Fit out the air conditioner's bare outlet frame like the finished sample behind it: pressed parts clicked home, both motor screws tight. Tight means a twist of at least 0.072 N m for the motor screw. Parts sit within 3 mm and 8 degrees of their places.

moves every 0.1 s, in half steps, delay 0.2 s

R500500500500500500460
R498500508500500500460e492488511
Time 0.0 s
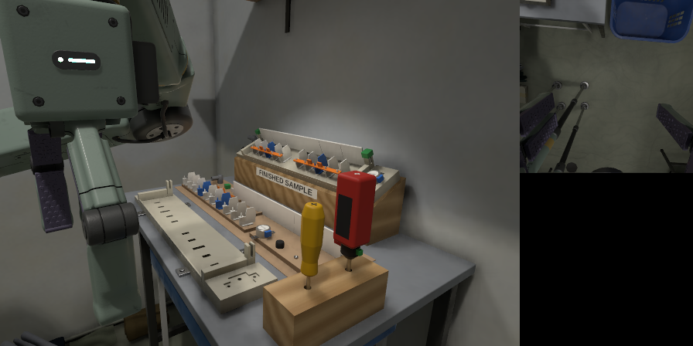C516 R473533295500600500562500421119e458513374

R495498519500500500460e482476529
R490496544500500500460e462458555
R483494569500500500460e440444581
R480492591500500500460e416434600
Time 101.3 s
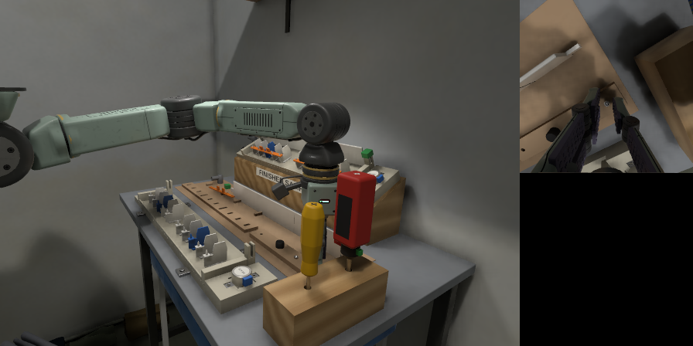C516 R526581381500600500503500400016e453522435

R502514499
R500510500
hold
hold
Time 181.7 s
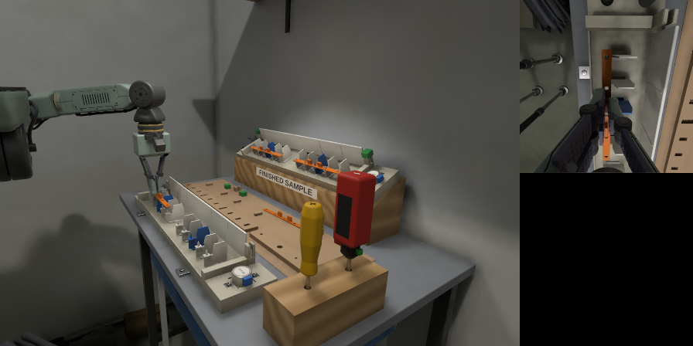C516 R428572450500600500583500555003e338521455

R500514500
R502512499
R500508500
hold
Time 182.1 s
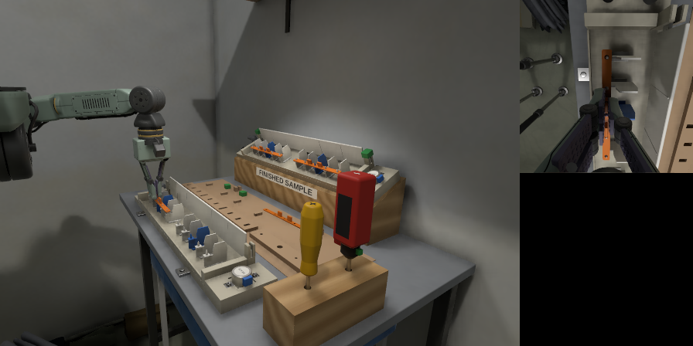C516 R427575450500600500583500555003e338522455

hold
hold
R500500500500500500510
R500500500500500500506
hold
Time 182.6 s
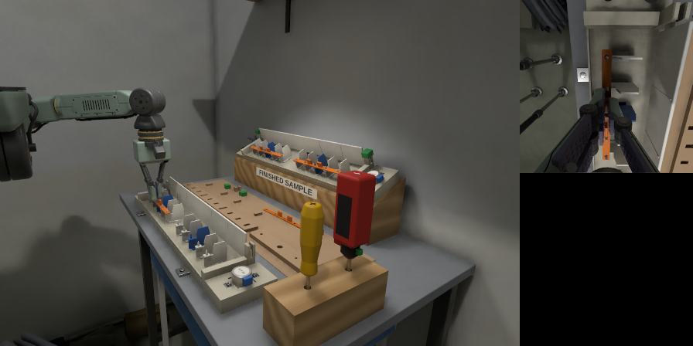C516 R427575450500600500583500555003e338522455

hold
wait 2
R500486500
R504468500
R525452500
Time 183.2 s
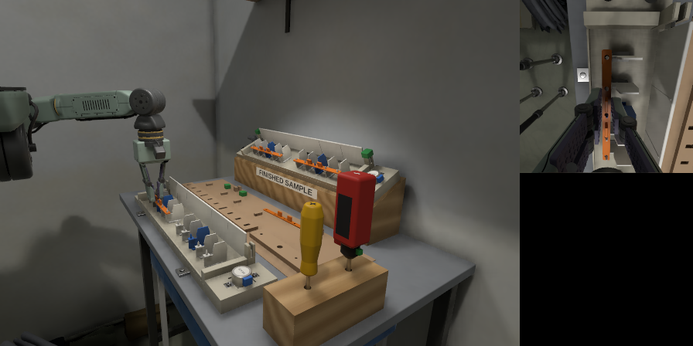C516 R427574450500600500583500555012e337522454

R550448500500500500504
R582456500500498500500
R605472499
R615488497500498500500
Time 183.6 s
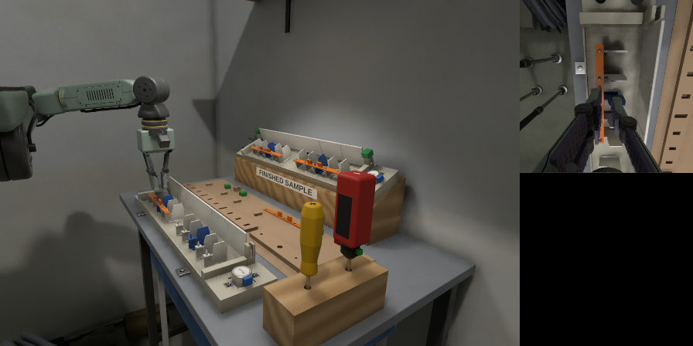C516 R434565450500600500583500556014e348515459

R618496498500498500500
R618500498500496500500
R620500497
R620502497501498497500
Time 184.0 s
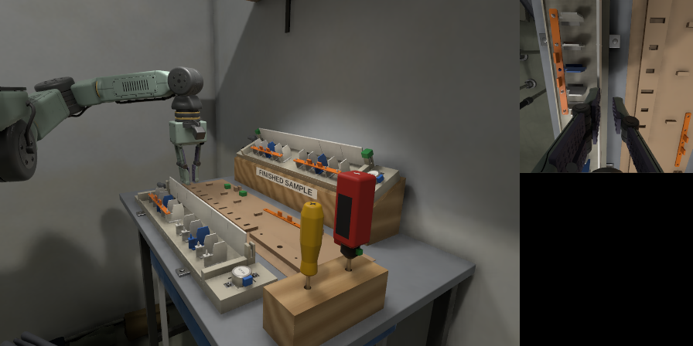C516 R461563449499600500582501557016e373511465

R618504498501498497500
R618508498501496497500
R616512499
R615522500
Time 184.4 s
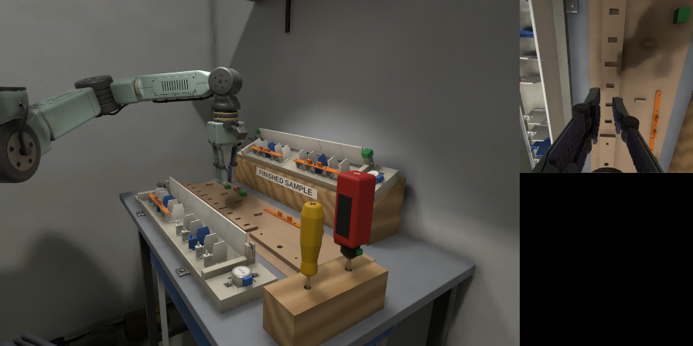C516 R486563449499600499581501559016e397510464

R612536499502498499500
R594556500
R572568501503498496500
R540564503
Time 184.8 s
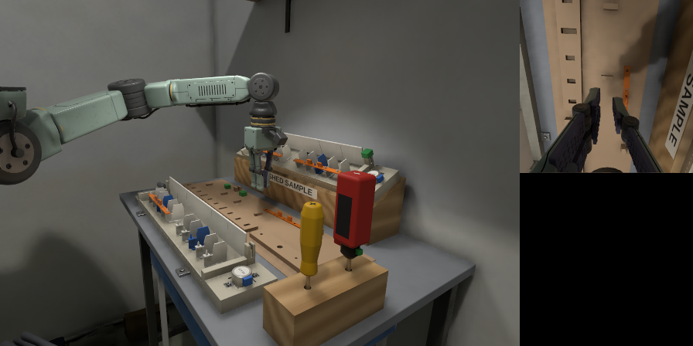C516 R508570448499600499580502560016e419514459

R514548501
R501526502
hold
R501502502500500500500
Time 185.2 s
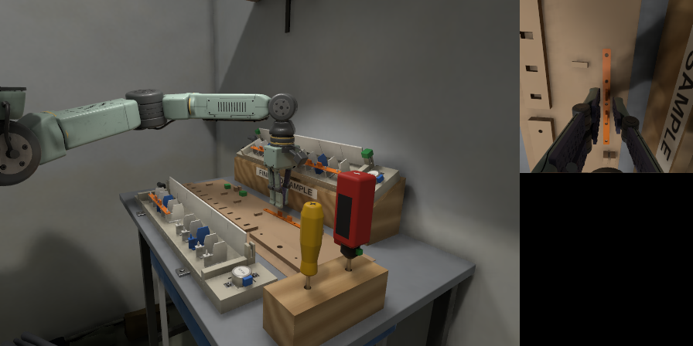C516 R513580448500600500580500560016e423519458

R500500500
hold
hold
hold
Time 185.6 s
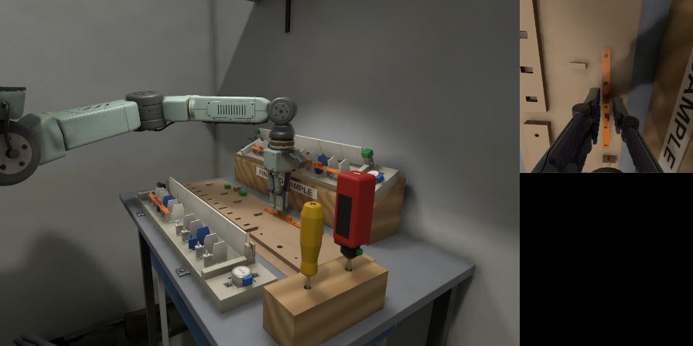C516 R513580448500600500580500560016e423519458

R498510501
R498522501
R498528501
R500522500
R500514500
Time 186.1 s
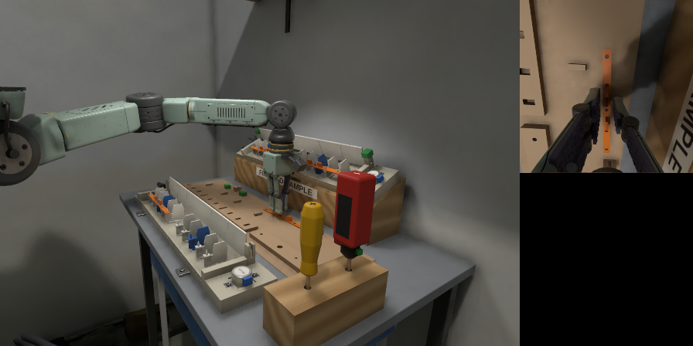C516 R513584448500600500580500560016e423521459

hold
hold
R500500500500500500484
hold
hold
